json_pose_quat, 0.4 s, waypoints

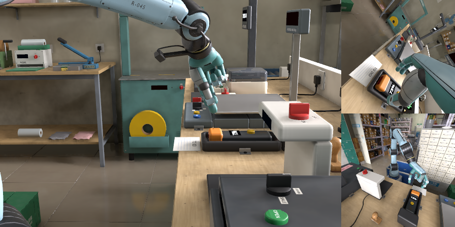R 661 426 1010, 33 1 -94, -1 100 0, 78, tips 18 7 148, 28 103 150, 8 103 150, -11 48 71, -26 48 65. Camera 608 -600 1229, -6 97 -23, 100 5 -2
{"arm": {"position": [0.661, 0.426, 1.010], "rotation": [0.168, -0.005, 0.986, 0.002], "gripper": 0.078, "thumb": [0.018, 0.007, 0.148], "index": [0.028, 0.103, 0.150], "middle": [0.008, 0.103, 0.150], "ring": [-0.011, 0.048, 0.071], "little": [-0.026, 0.048, 0.065]}}

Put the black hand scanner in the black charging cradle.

{"arm": {"position": [0.646, 0.409, 1.037], "rotation": [0.165, -0.001, 0.986, 0.001], "gripper": 0.110, "thumb": [0.018, -0.009, 0.148], "index": [0.028, 0.121, 0.149], "middle": [0.008, 0.121, 0.149], "ring": [-0.011, 0.048, 0.077], "little": [-0.025, 0.046, 0.070]}}
